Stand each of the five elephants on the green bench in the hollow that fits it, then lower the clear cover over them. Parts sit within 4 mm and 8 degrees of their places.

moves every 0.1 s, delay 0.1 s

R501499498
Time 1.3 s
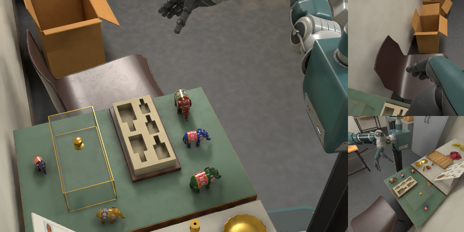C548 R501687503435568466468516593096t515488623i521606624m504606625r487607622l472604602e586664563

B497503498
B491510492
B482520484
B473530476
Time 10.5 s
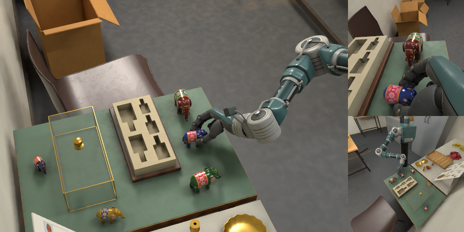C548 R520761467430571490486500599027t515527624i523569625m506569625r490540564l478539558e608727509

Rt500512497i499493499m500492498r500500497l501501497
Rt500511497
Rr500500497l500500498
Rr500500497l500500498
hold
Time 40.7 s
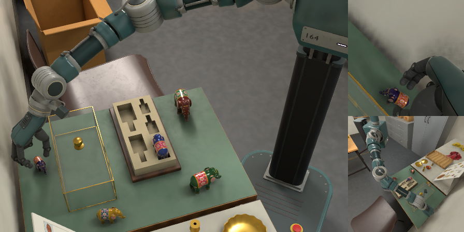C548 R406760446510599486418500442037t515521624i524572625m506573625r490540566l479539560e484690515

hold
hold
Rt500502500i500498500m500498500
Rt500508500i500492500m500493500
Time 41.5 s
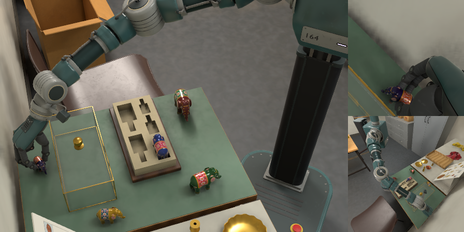C548 R406762446510599486419500442019t515529625i524562626m506563626r490540566l479539560e485690515

Rt501506498i499498499m500499499r500500498l500500499
Rt501511497i499496498m500496498r500500497l500500497
Ri499495498r500500497
Rt501511497i499493498m499494498r500500497l501500497
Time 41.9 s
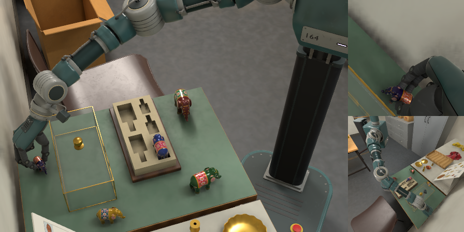C548 R406762446510599486419500442017t515530624i524562625m507563625r490540564l479539557e485690515

Rr500500497
Rr500500497l501501498
Rr500500497l500500498
hold
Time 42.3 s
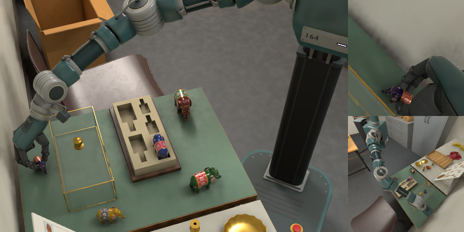C548 R406762446510599486419500442017t515530624i524562625m506563625r490540560l479539554e485690515

Rm500495498r500501497l500500498
R502497501
R502489501
R502479500r499501499l500501499
R502467500
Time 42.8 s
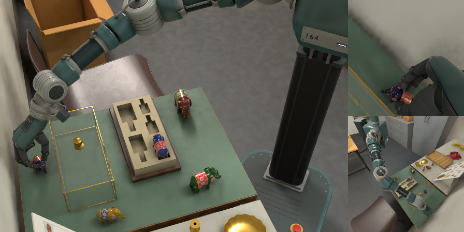C548 R406759446510599486418500442017t515530624i524562625m506563625r490541558l479540552e484688516

R503459501500499500500
R508459505500493500500r500501499l500501499
R514465508500486499500
R517475510499483499500
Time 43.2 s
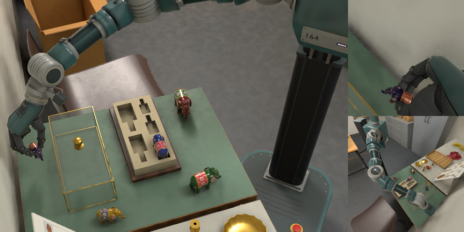C548 R408743447510599487423500437017t515530624i524562625m506563625r490542557l478541551e483681524

R519483511499481500500
R519488512500480500500e501492512
R519490512500481499500
R519492512500481499500
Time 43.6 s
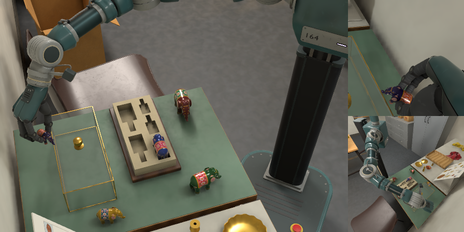C548 R416737452514599490443500418017t515530624i524562625m506563625r490542556l478541551e484678531

R520495512500480499500
R519496512500481499500
R519497512500481499500
R519497512500481499500
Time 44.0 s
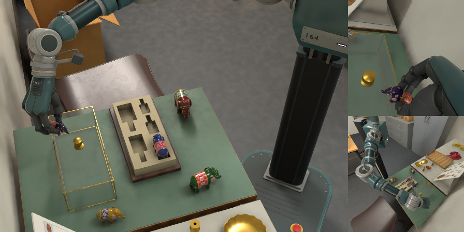C548 R424735457516599495469500405017t515530624i524562625m506563625r490542556l478541551e484677534

R519497512500481500500
R519497512500481500500
R520498512500481499500
R519498511500481499500
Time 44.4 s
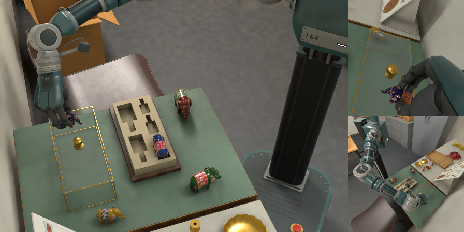C548 R432734462517599499497500400017t515530624i524562625m506563625r490542556l478541551e485676536

R519499511500480499500
R519500512500480499500
R520501512500481499500
R520500512500481500500
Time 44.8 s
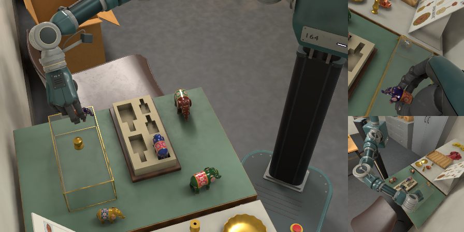C548 R439734466517598504526500404017t515530624i524562625m506563625r490542556l478541551e485676537

R519500512500481500500
R519501512500481499500
R519501512500481499500
R520501512500481500500
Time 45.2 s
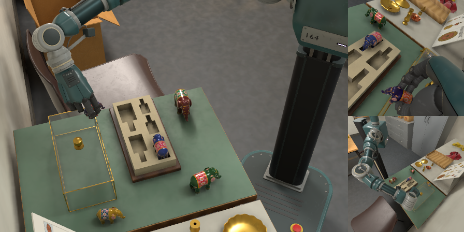C548 R447735471515598508553499415017t515530624i524562625m506563625r490542556l478541551e485676538

R520501512500481500500
R520503512501481499500
R519504511501481499500
R519505511500481500500
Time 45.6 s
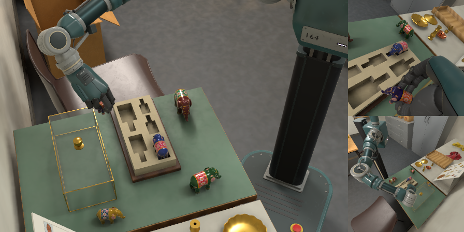C548 R455736476512598513575500433017t515530624i524562625m506563625r490542556l478541551e485676539

R520506512500481500500
R520506512500481499500
R520506512500481499500
R519507512500481500500
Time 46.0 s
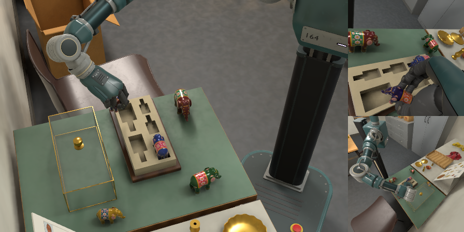C548 R463739481508598515590499457017t515530624i524562625m506563625r490542556l478541551e486675540

R519507512500481500500
R520506512500481500500
R520506512500481500500
R519506512500481499500
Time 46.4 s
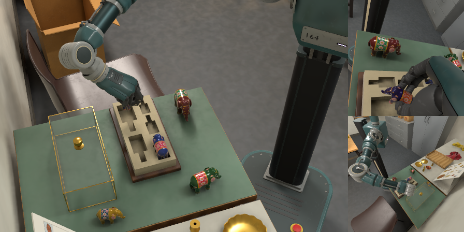C548 R471743486503599517599500485017t515530624i524562625m506563625r490542556l478541551e486674542

R519506512500481499500
R518506512500482500500
R517505510500484500500
R514504508500487500500
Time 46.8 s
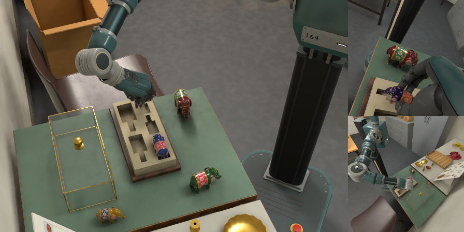C548 R478746491498598517599500513017t515530624i524562625m506563625r490542556l478541551e487673544

R510503506500490500500
R506501504
hold
hold
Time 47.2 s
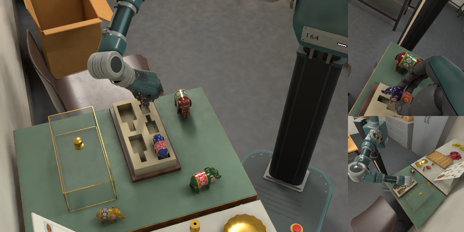C548 R481747493496598517597500524017t515530624i524562625m506563625r490542556l478541551e487673544

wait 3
R501500500
hold
hold
R501500501
hold
hold
R501500498500499499500
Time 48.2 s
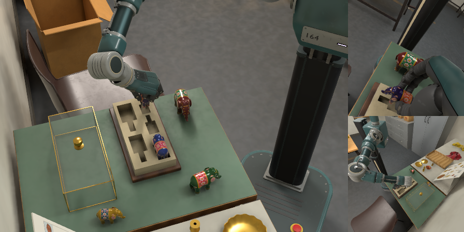C548 R481747493496598517597500524017t515530624i524562625m506563625r490542556l478541551e487673544

R500502497499499498500
R499502496498499498500
R499503497499499498500
R500503498
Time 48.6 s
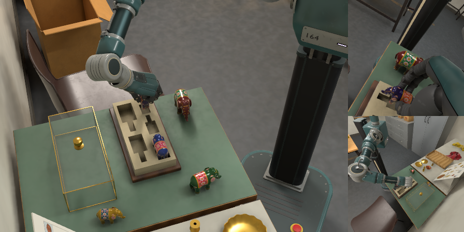C548 R480748491499599515597498525017t515530624i524562625m506563625r490542556l478541551e487675542

R501504499
R502505500
R502505501
R501505501
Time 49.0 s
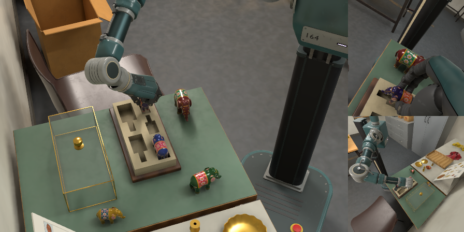C548 R480751491499599515597497526017t515530624i524562625m506563625r490542556l478541551e487676542

R501505501e499497498
R501505502e499499497
R500504502
R502505502
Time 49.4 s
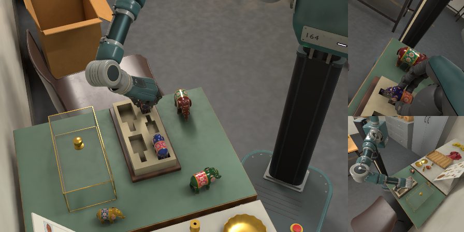C548 R480753491499599515597497526017t515530624i524562625m506563625r490542556l478541551e486676541

R501504501
R501505500
R501505500
R501499500t500510497r500501499
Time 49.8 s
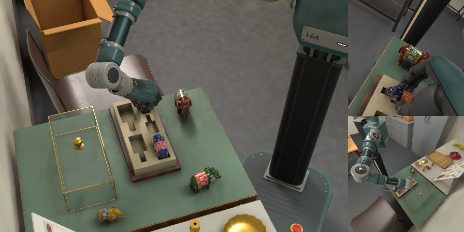C548 R480755491499599515597497525017t515530624i524562625m506562625r490542556l478541551e486677541

hold
hold
R502499501
hold
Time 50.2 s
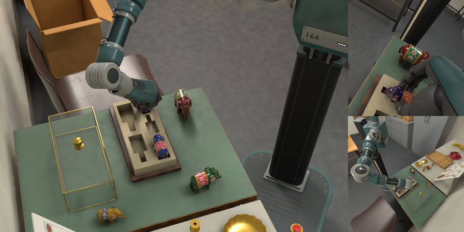C548 R480755491499599515597497525017t515530624i524562625m506563625r490543556l478541551e486677541

hold
Rt501508498i499496499m500496499
Rt500503500i500499500m500499500
Rt500499500i500501500m500501500
Rt500499500i500501500m500501500
Rt500498500i500502500m500502500
Rt500498500i500503500m500503500
Rt500495500i500506500m500505500r500499501l500499501
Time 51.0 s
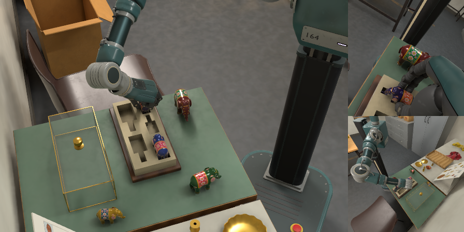C548 R480755492499599515597497525021t514528624i524564626m506565625r490543556l478541551e486676541

Rt501497500i500506500r500499502l501498503
Rt501498500m500503500r500498506l501498505
Rr500499504
Rt500499500
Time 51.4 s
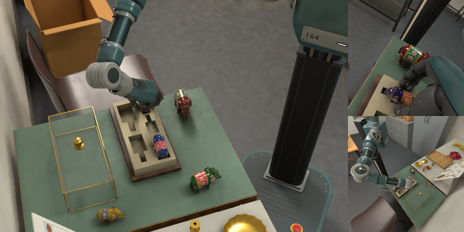C548 R480755492499599515597497525030t515524624i524570626m506569625r490541560l479539555e486676541

Rr500498503l500500502
Rr500498503
Rr500499503l500500502
Rl500500502
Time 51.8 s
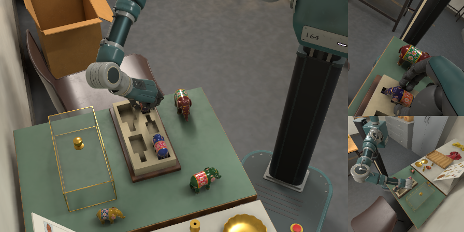C548 R480755492499599515597497525031t515524624i524570626m506570625r490539564l478539558e486676541

R501498500r500501501
R501492499r500501501
R501485498499502500500r500501501
R498483490499506500500r500500501l501500501
R495485482499511500500t500497500i500503500m500503500
